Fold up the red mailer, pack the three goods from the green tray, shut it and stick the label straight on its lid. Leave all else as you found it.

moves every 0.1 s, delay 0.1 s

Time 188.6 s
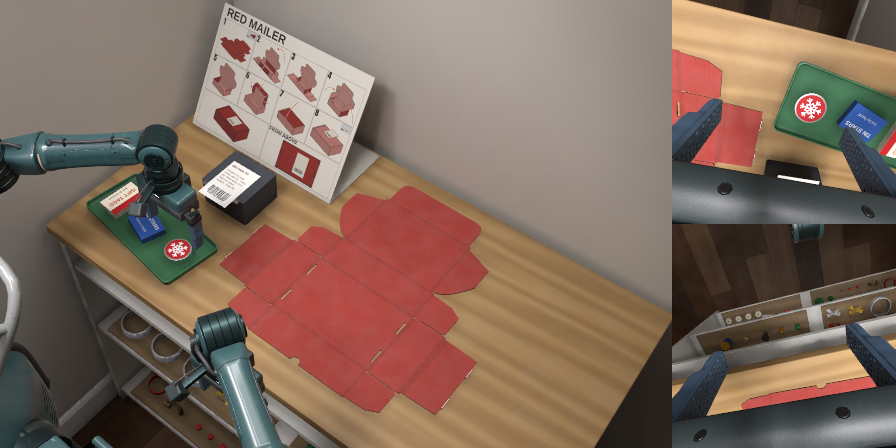C550 R462802405500600500422500563110e486758336 L427800496500600500421500562110e353755496

hold
B500499500
B501495500
B502490500
B503486500
B504481500
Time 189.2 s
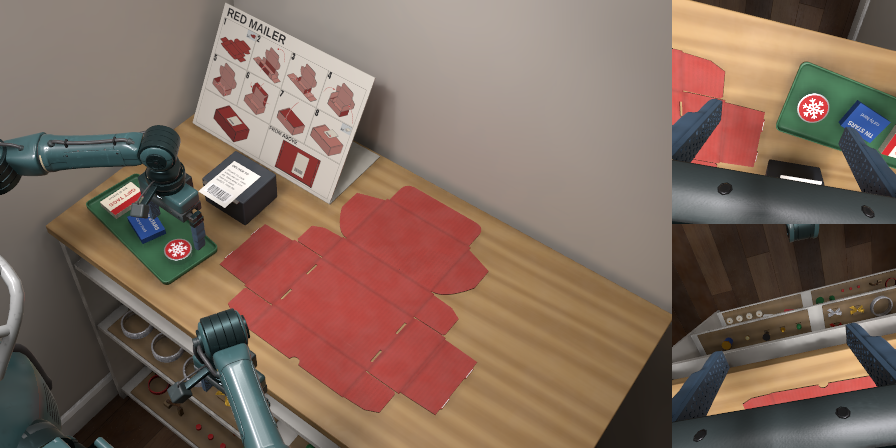C550 R465802404500600500422500563110e489758334 L430800495500600500421500562110e356755494

B505477500
B505473501
B506470501
B507468500
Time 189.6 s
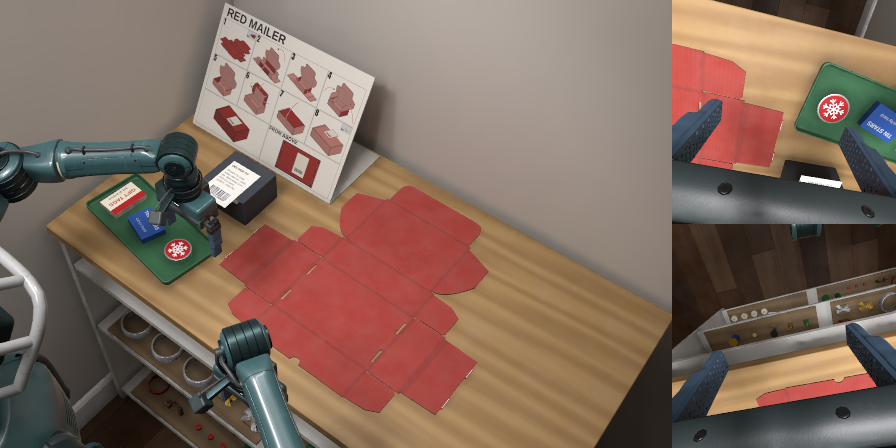C550 R474802399500600500422500563110e500758329 L439800490500600500421500561110e366755489

B507466500
B507464500
B508463501
B508463501
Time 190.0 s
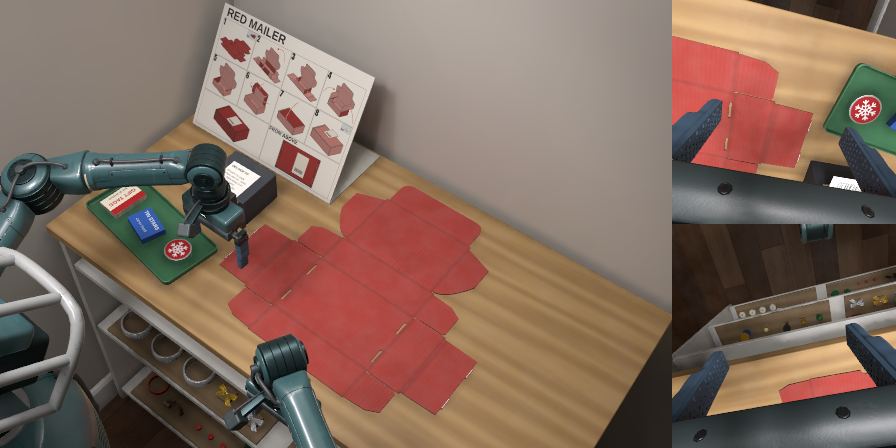C550 R488802392500600500422500563110e514758322 L453800483500600500421500561110e380755482

B508463501
B507463500
B507465500
B507467500
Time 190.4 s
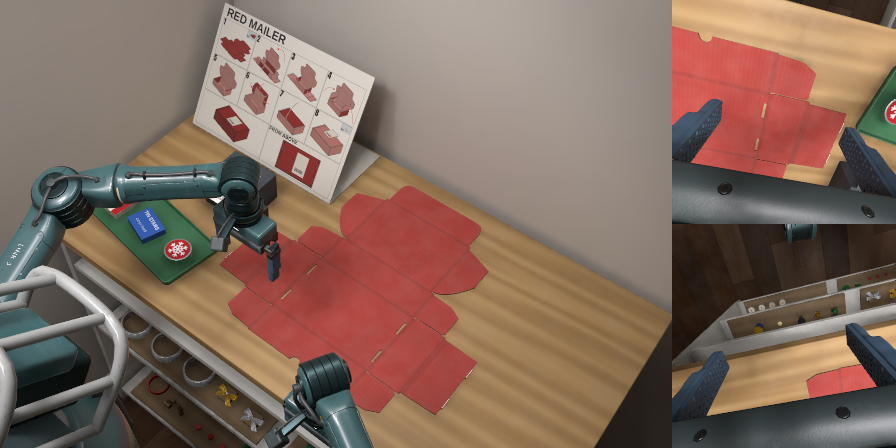C550 R502802385500600500422500562110e528758315 L467800476500600500421500561110e394755474

B506470500
B505474500
B505477501
B504481501
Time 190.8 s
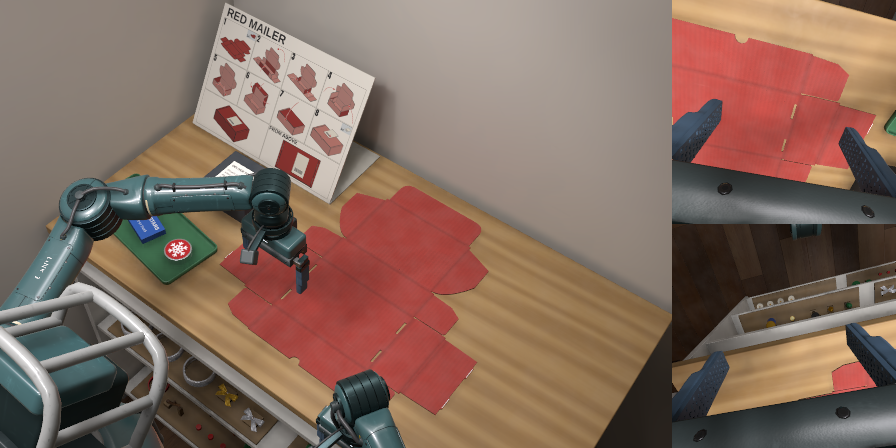C550 R514802379500600500422500562110e539758309 L479800470500600500421500561110e405755469

B503485500
B502490500
B501495500
hold
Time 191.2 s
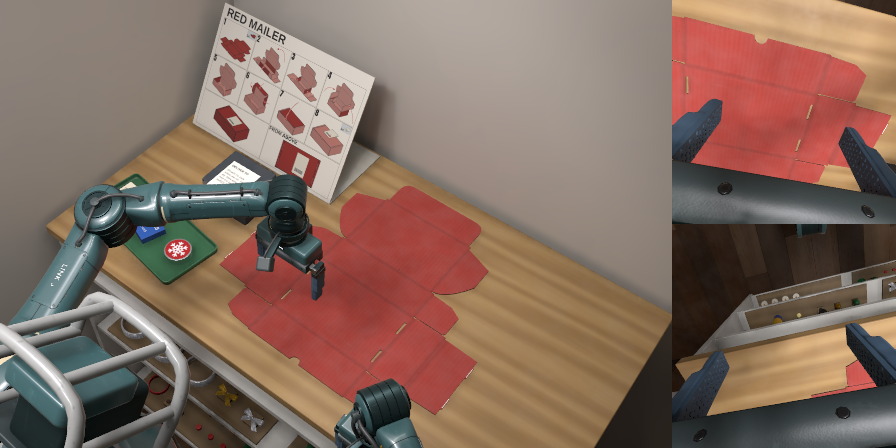C550 R519802377500600500422500562110e543758307 L484800467500600500421500561110e409755467

hold
hold
R499500501500500501500
R497500504501501502500
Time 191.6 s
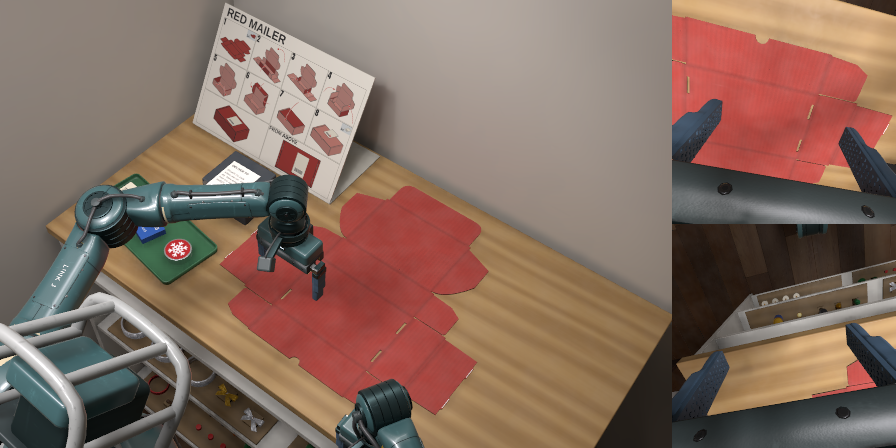C550 R519802377500600500422500562110e543758307 L484800468500600500421500561110e409755467

R494501508502502504500
R491501513503504507500
R488501518504505510500
R485500523505506513500
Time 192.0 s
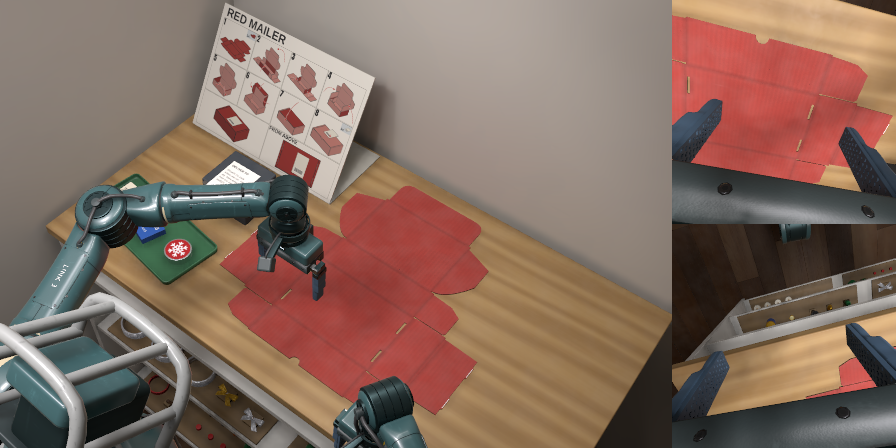C550 R517802380494600503424494565110e544758309 L484800467500600500421500561110e409755467

R483498527506508515500
R480496532507510517500e502499511
R479494537507513520500e502498513
R479490542507515522500e503501515
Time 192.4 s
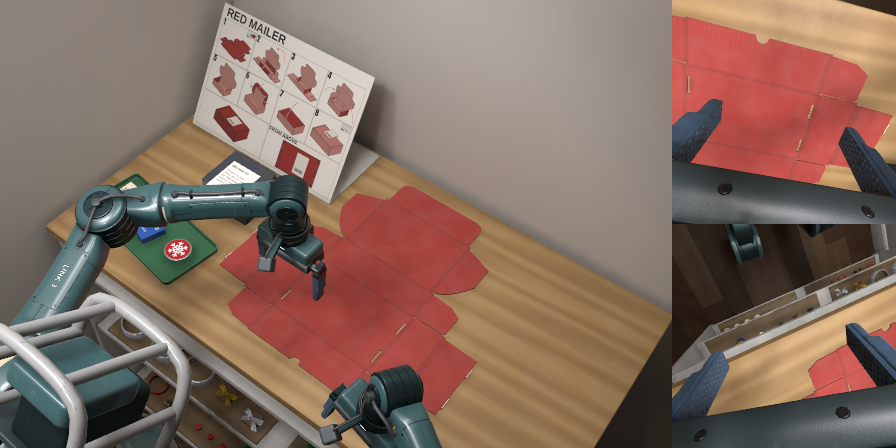C550 R508801394470594515438469572110e545758316 L484800467500600500421500561110e409755467

R479487546507517524500e503503517
R482484551507519526500e503505518
R486481556507522529500e503507519
R492478561507525531500e502507522
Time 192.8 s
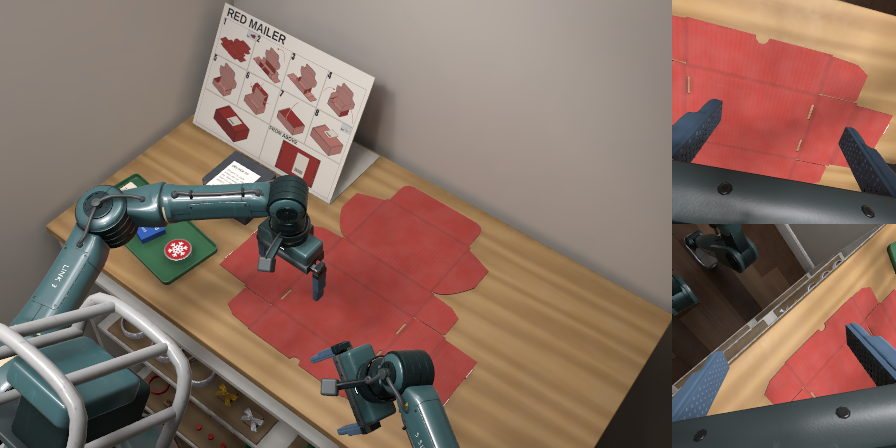C550 R500795414445576535475446580110e546760324 L484800467500600500421500561110e409755467

R500476565505527532500e502509523
R510476567504529533500e501510525
R521478568503532535500e501514523
R533483568502534536500e500516523
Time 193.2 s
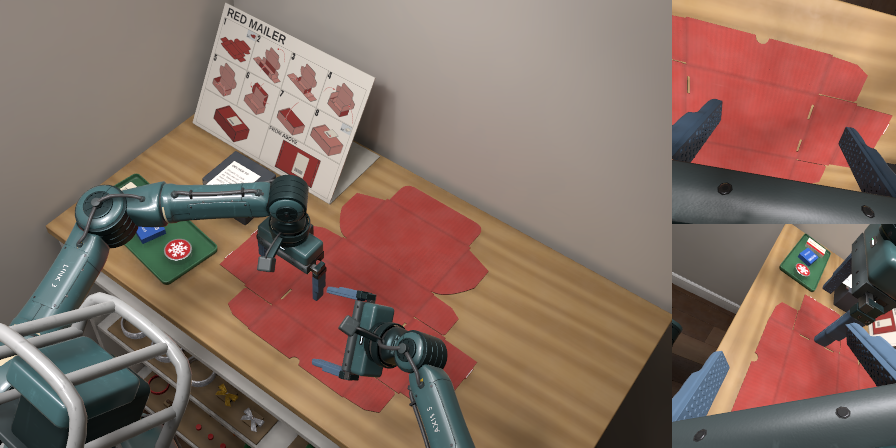C550 R501785442436543564536443574110e546764335 L484800467500600500421500561110e409755467

R544489565501536537500e498515526
R554498561500537537500e497518526
R561505555500538536500e496520526
R563506548501537534500
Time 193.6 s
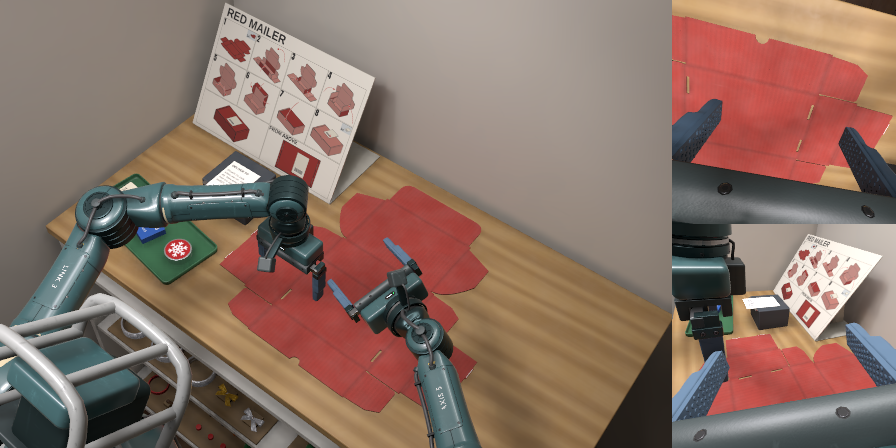C550 R521782470463514592589479539110e545771347 L484800468500600500421500561110e409755467

R560505541503537530500
R557507533502536527500e490517528
R553515524500535526500e488517528
R549528515497535527500e486520529
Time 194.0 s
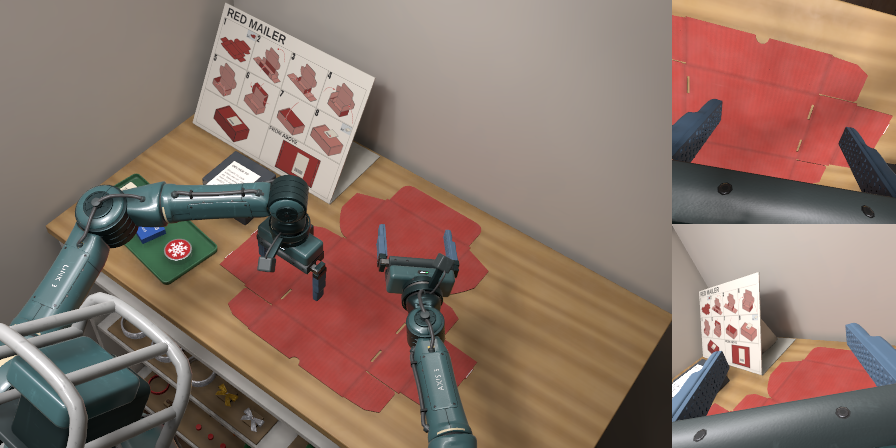C550 R546785486511506599597522488110e541779359 L484800468500600500421500561110e409756467

R541539506494534527500e485519526
R532552497491532527500e484520525
R524558489489531527500e483519524
R518556480488530530500e485513520
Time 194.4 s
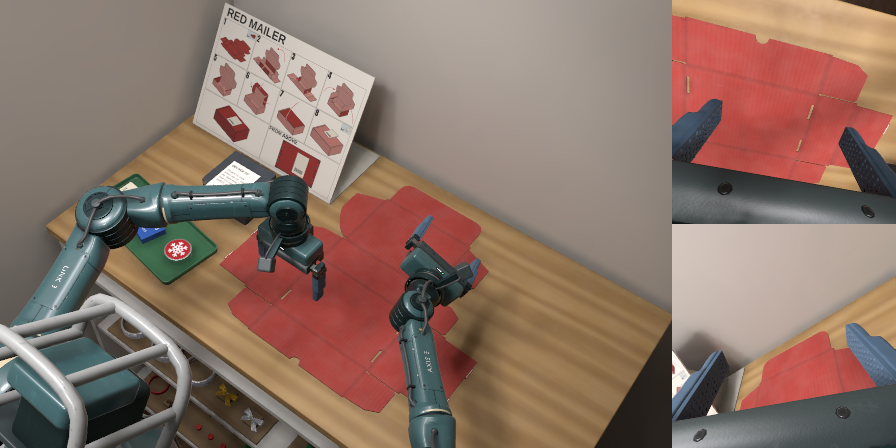C550 R562803488550528582564551443110e534787370 L484800468500600500421500561110e409755467

R515544475490528531500e490501514
R513526475494525530500e495491509
R509514476496522527500e498486504
R503509478497519525500e499488504
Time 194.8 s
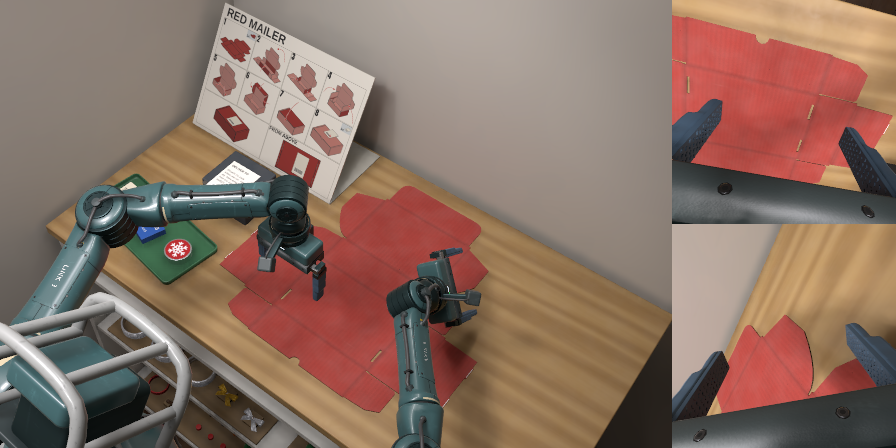C550 R569819478557561555511561421110e531785374 L484800467500600500421500561110e409755467

R499506480497517524500e499488502
R495505482497515522500e499489503
R493503485497513519500e498492503
R491502487498511518500e500491502
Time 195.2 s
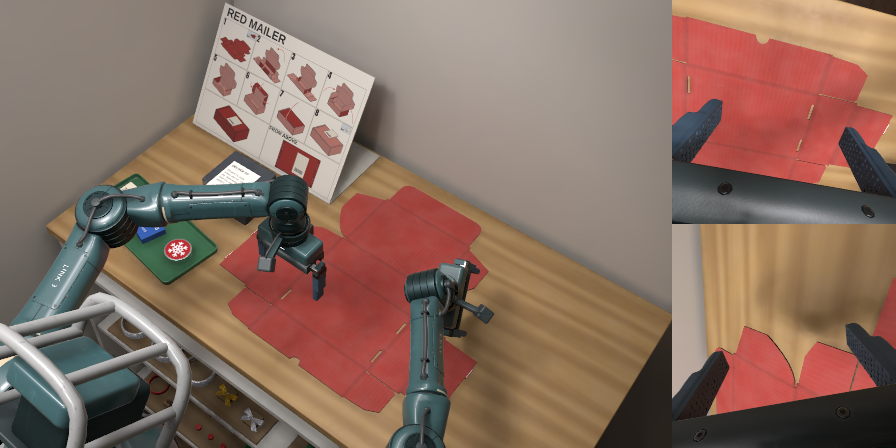C550 R568822469544581539471554421110e531781375 L484800467500600500421500561110e409755467

R491500489498509516500
R492498491498508513500
R491497493498507511500
R492498494498505509500e499493500
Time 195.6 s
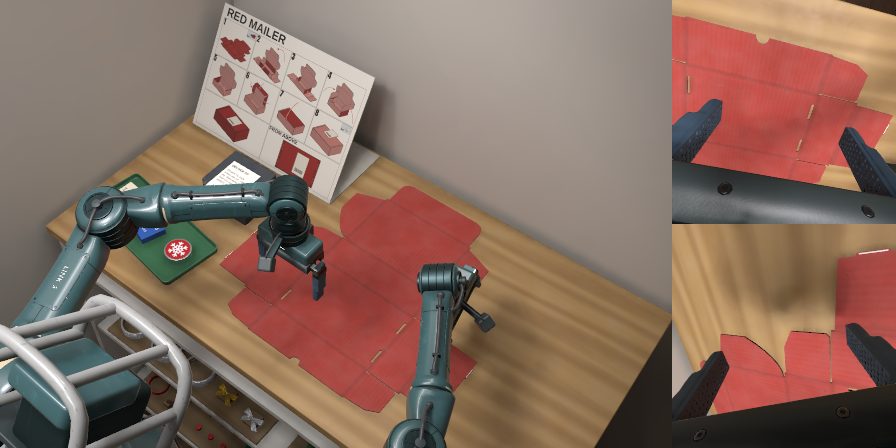C550 R564822465530590532449543425110e530778375 L484800467500600500421500561110e409756467

R494499497499503506500
R498499498500502504500
R499501499
hold
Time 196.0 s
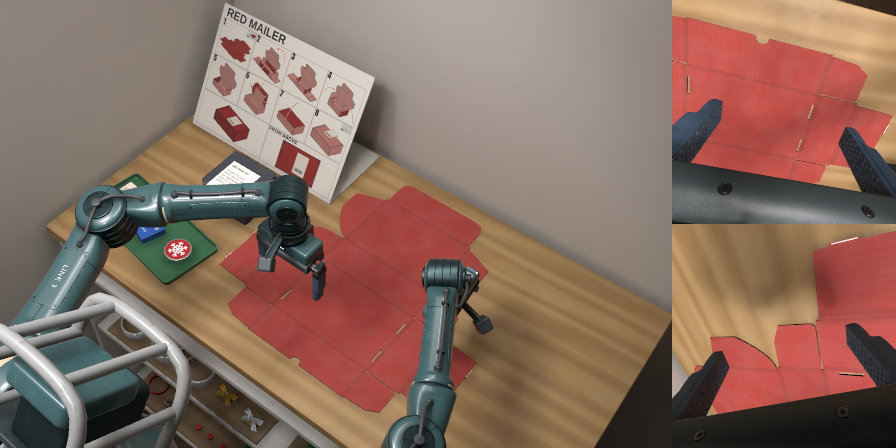C550 R562821464523593530442538427110e530777375 L484800467500600500421500561110e409755467

hold
R500500500500500500460 L499503510502507500460
R500500500500500500460 L498507520504514501460
R500500500500500500460 L497509525505517501460
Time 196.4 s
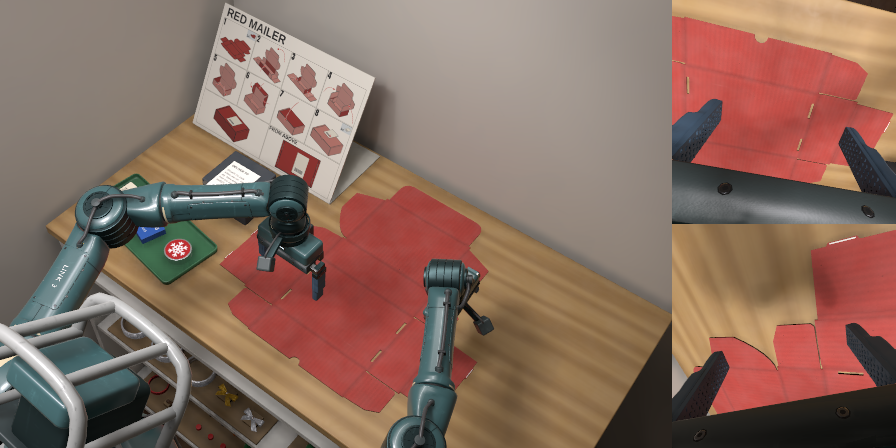C550 R562821463523593530442537427105e530777375 L483801470500600502425498567105e409756467

R500500500500500500460 L497509525505518500460
R500500500500500500460 L497509524505517500460
R500500500500500500460 L497509524505517501460
R500500500500500500460 L498508524505517501460
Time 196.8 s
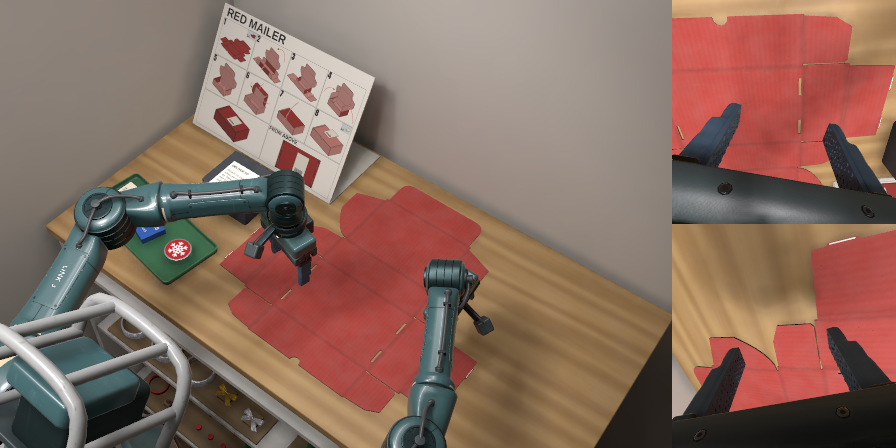C550 R562821463523593530442537427069e530777375 L482805481500600509445493583069e407759468

R500500500500500500460 L498508524505517501460
R500500500500500500460 L498509525505517501460
R500500500500500500460 L498509524504517500460e494501502
R500500500500500500463 L498508524504517500463e494501502
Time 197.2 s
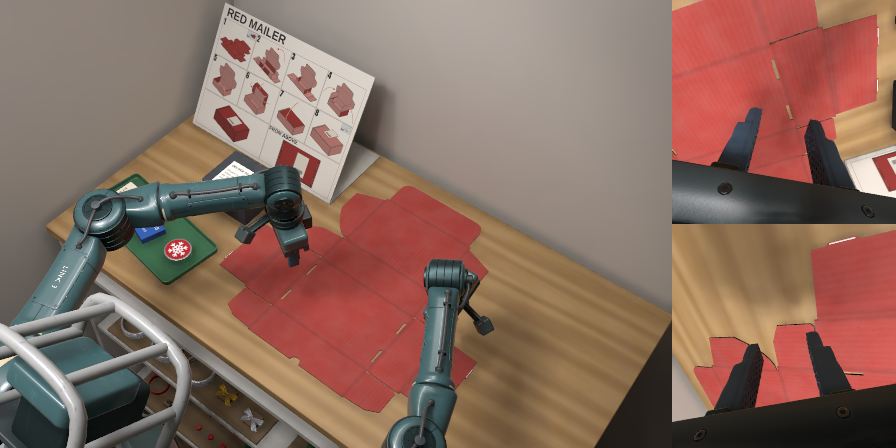C550 R562821463523593530442537427037e530777375 L481808490502599515465486593037e406760469

L498507524505517500500
L498509524505517501500
L498508524505517501500
L498508524505517500500
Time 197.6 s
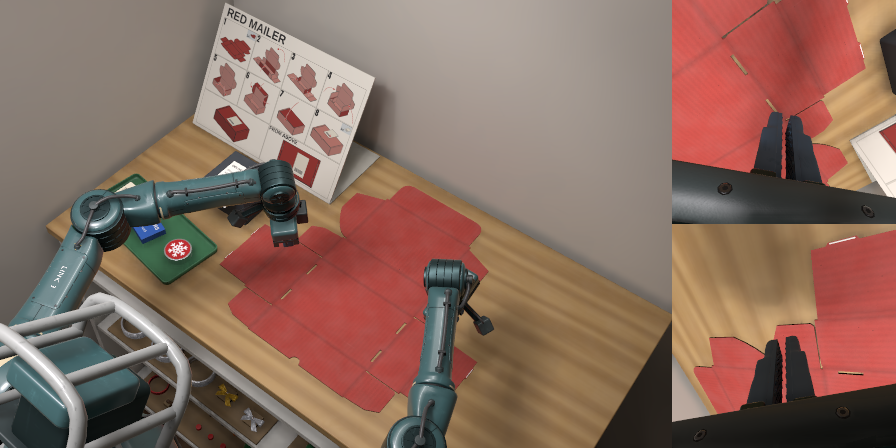C550 R562821463523593530442537427000e530777375 L480812502506598521493479598000e404762470

L498508524505517500500
L498508523505517500500
L498508523505517501500
L498509524505517501500
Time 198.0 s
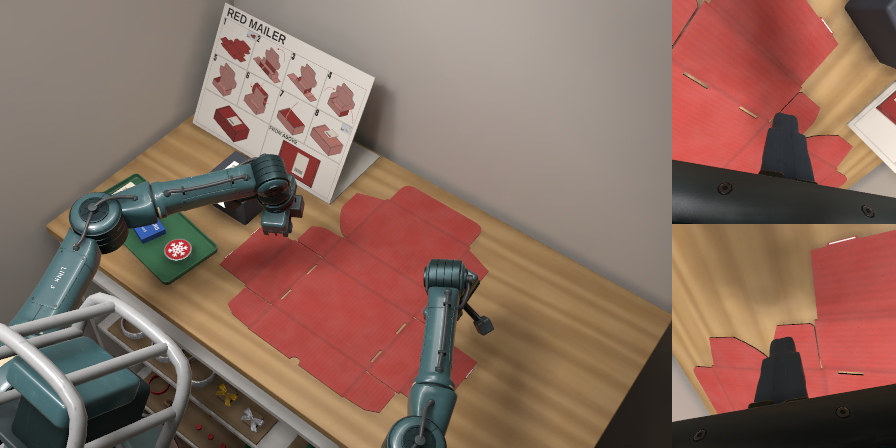C550 R562821463523593530442537427000e531777375 L480815512512596526519472594000e402766471

L499508524505517500500
L498508523505517500500
L498509523505518500500
L499509523505518501500
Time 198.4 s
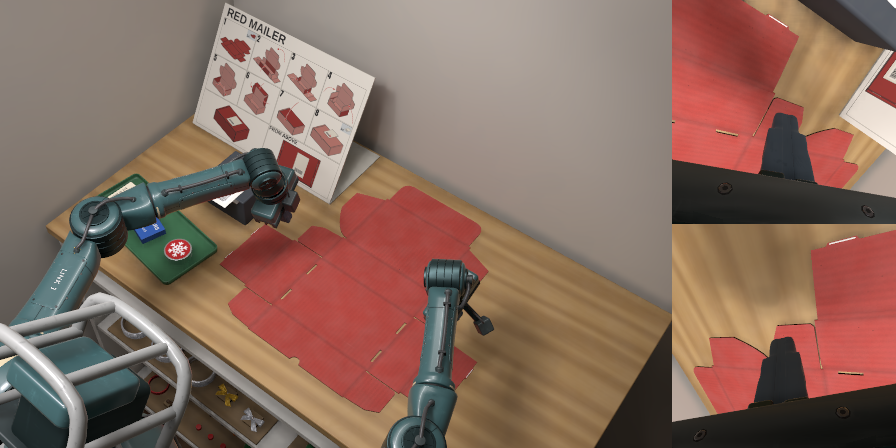C550 R562821463523593530442537427000e531777375 L479819522518594529542466584000e402769472

L499508521504516501500
L500504513503510500500
hold
hold
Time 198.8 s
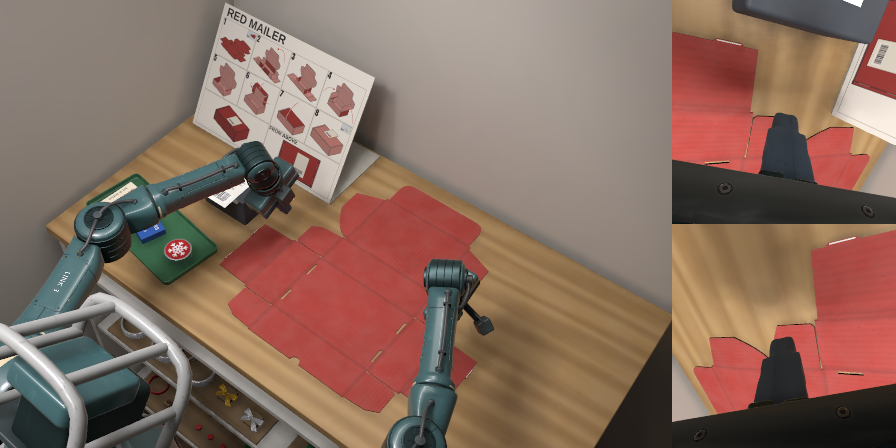C550 R562821463523593530442537427000e531777375 L479821530523593529558463573000e403772472

hold
hold
R507518499 L506518500
R513535497 L511536500e516516495
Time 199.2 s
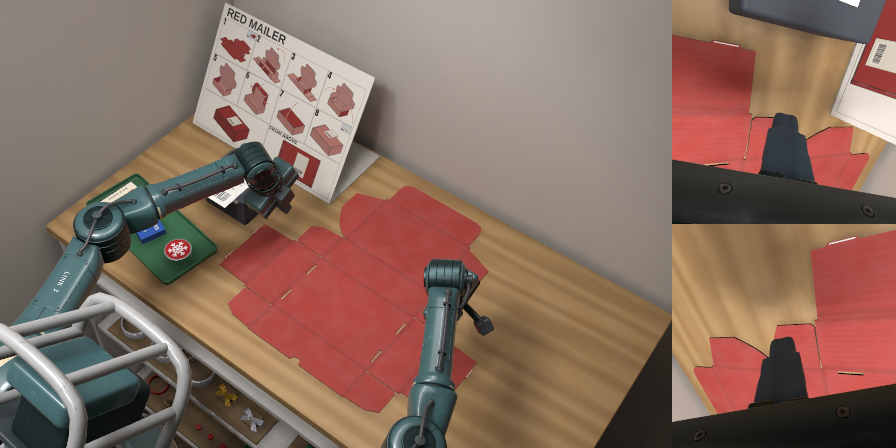C550 R563824463523593530443538427000e530778375 L479824530524592530557462573000e404773472

R510537497 L509538500e512514496
R502527498 L503528499
R499521499 L499521499
R500518500 L499518499
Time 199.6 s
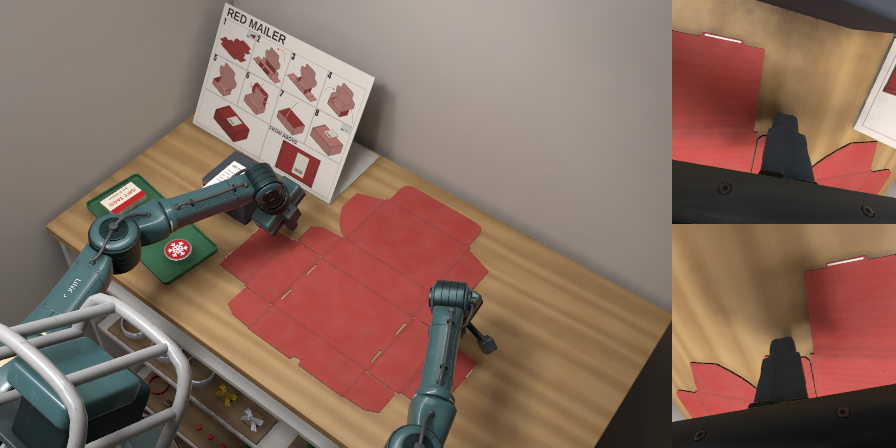C550 R565836462523593530442537427000e530784375 L481836530523593530557462573000e407778471

R500511500 L500510499
hold
L500506499
hold
R499503498 L499505498
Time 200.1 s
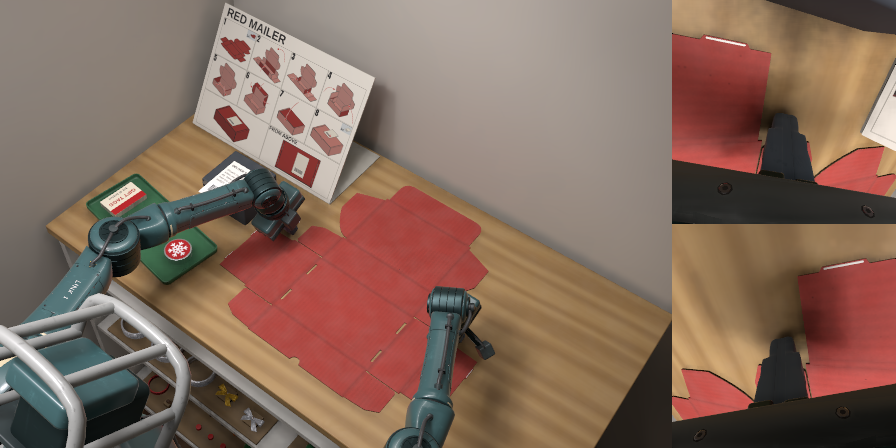C550 R565839462523593530443538427000e530786375 L481839530524592530557461573000e407780471

R496503490 L496504490
R492502480 L492502480
R490502474 L490501473
R490502473 L490501473
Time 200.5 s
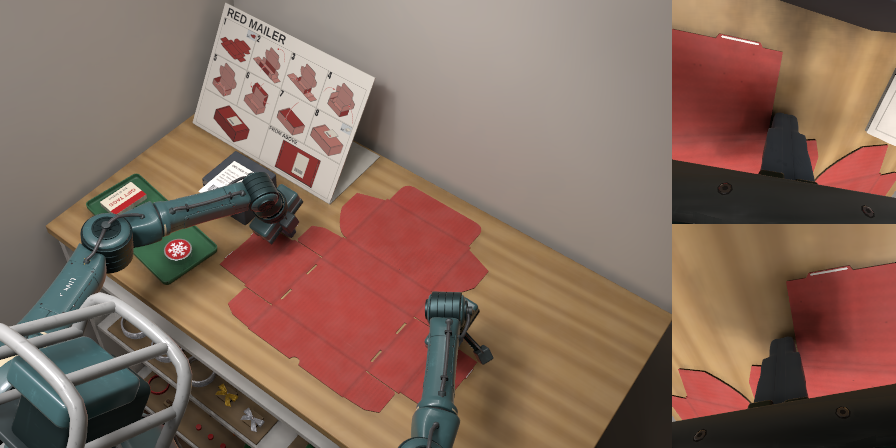C550 R564839459523592530443538427000e534786370 L480839526524592530557461573000e402778472

R490502474e515498473 L490501475
R490502474 L490501476
R490502474 L490501476
R491502475 L490501476
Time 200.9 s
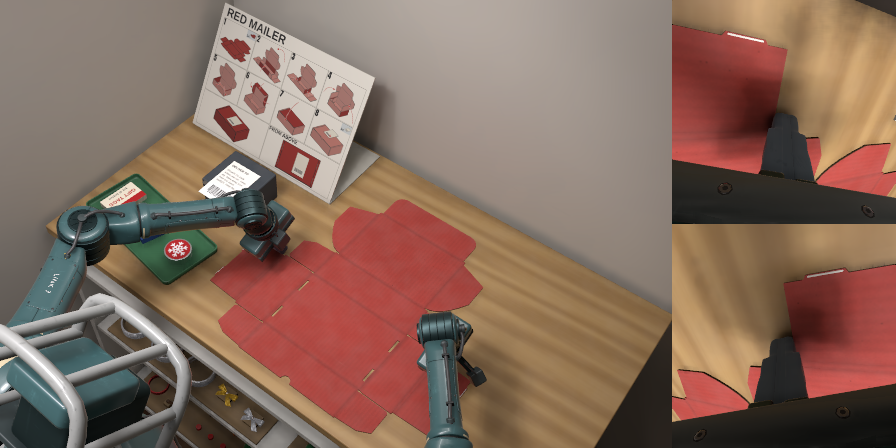C550 R559839446523592530443538428000e542786354 L475839514524592530557462573000e390776475

R491503476 L490501476e485495502
R491502477 L491500478500500500500e488494501
R494498485e504499489 L495496486e493494501
R497491494498500501540 L499488494
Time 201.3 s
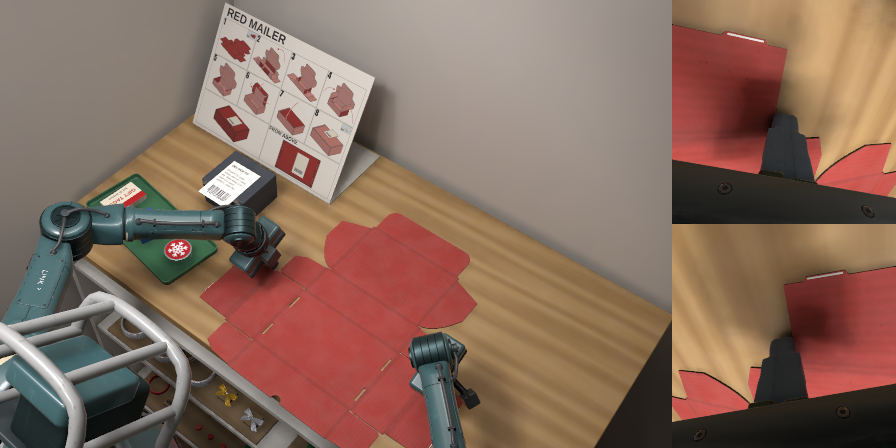C550 R555839437523592530443538428000e545786346 L471839504523592530557462573000e385774475

R495477500498500501540 L499474491
R488467503497500502540 L496465481500500499500
R477481508493500505540 L496476466502500498500
R469499515489500508540 L497493454503500498500
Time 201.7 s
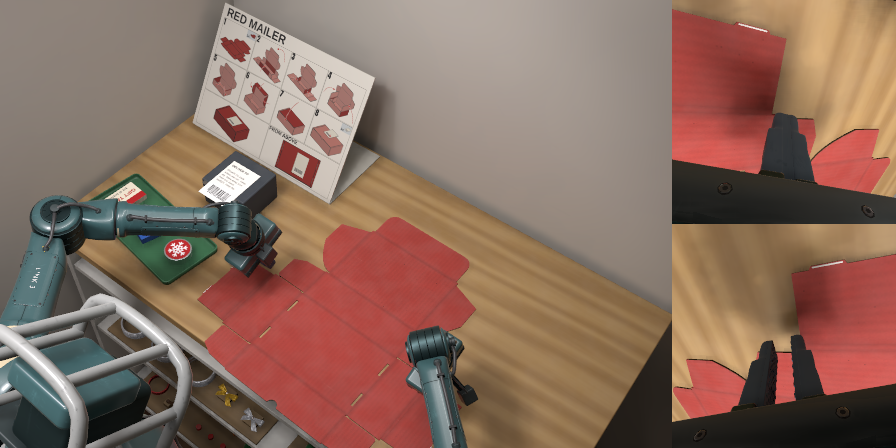C550 R552831436522594528442535427019e545783347 L470829499524592530557462573000e382770475

R465509519487500510540 L498501448503500498500e497495500
R464509519488500510540 L497501447503500498500e502495500
R464509518488500510540 L498501447502500498500e507496500
R466509517489500509540 L498502447502500498500
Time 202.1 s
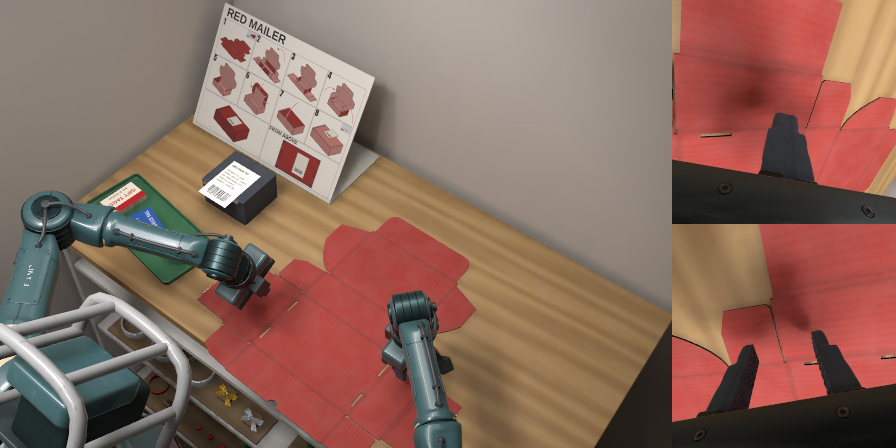C550 R536833445507599509438511422060e535782368 L468828475527590535555456571000e382768475

R479506511493500505540 L498502448503500498500
R493502504498500502537 L498501447503500498500
L498501446502500497500
R501501500 L497501446502500497500
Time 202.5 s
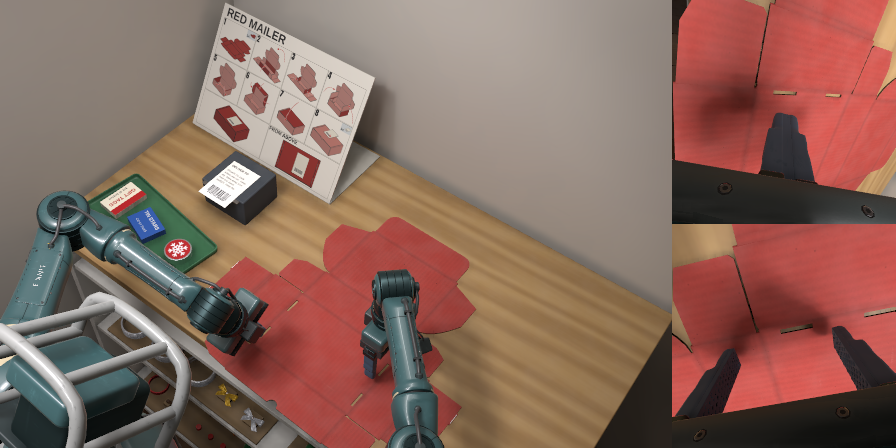C550 R529835448500600500438500422096e531783374 L468828452530587539554451568000e392768474

R500506500 L497502447502500498500e542499490
R500512500 L497504449502500498500e546500486
R501515500 L496516458502500499500
R500514500 L495528469501500499500
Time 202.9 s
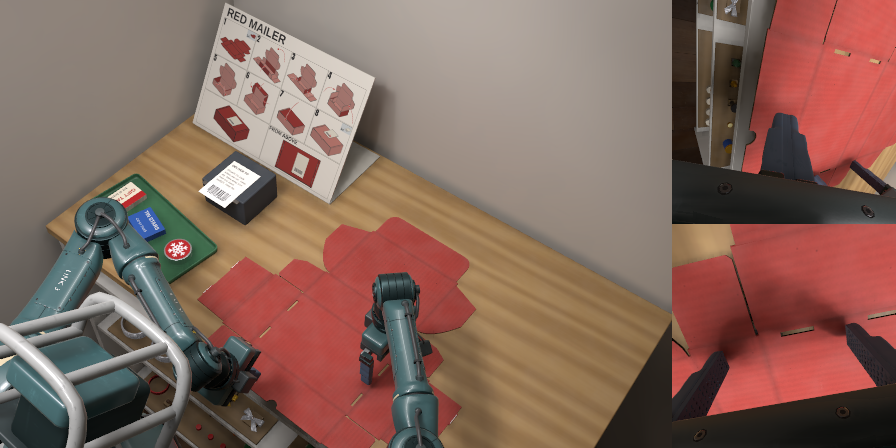C550 R529838448500600500438500422110e531785374 L466830430533584542552446566000e411770469

R500508500 L496522483
hold
hold
hold
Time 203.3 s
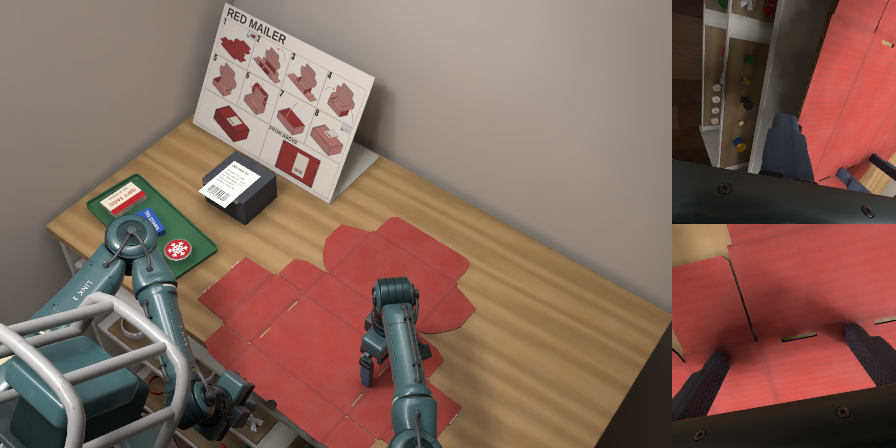C550 R529839448500600501438501422110e531785374 L464837424534584543552445566000e415774467

hold
hold
L502501501
hold
hold
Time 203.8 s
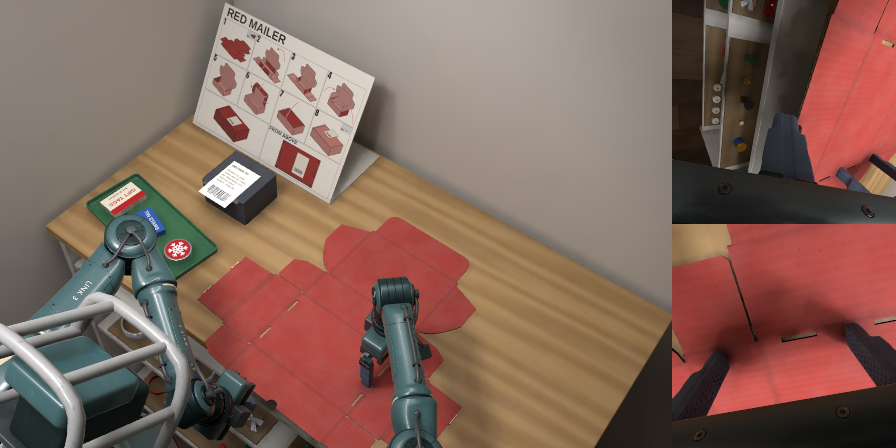C550 R529839448500600501438501422110e531785374 L465837424534584543552445566000e415774467

hold
R500508500 L505514511
L510525520500501500500
R500509500 L512517522
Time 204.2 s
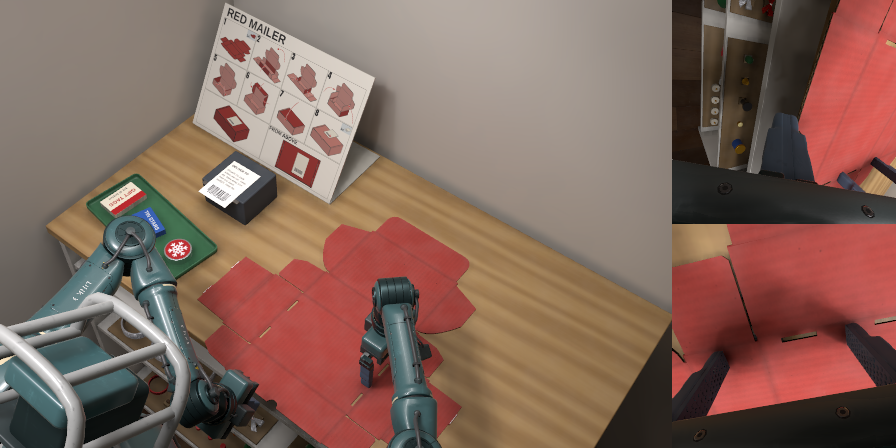C550 R529839448500600501438501422110e531785374 L467842428534584543552445566000e413776468

L512500517
L511483514
L511473512
L513471514501500499500e494478501
